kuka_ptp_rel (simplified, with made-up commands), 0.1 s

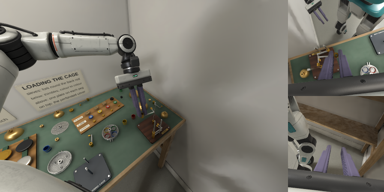R joints -12 59 -43 95 -44 41 -124, 243 -161 703, 13 88 -46, 99 -14 0, 30. L joints 112 43 -110 94 134 -83 93, 410 140 1038, -32 -35 -88, -76 65 1, 14. Torso joints 381. Base. Camera 150 31 1361, 72 28 -64, 36 -93 0

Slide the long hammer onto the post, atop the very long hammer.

R: PTP_REL {A1 0.01, A2 -0.04, A3 0.00, A4 -0.07, A5 0.01, A6 0.04, A7 -0.03}
L: PTP_REL {A1 0.92, A2 -0.82, A3 -0.97, A4 0.67, A5 0.44, A6 2.63, A7 3.41}
L: GRIP(0.0)
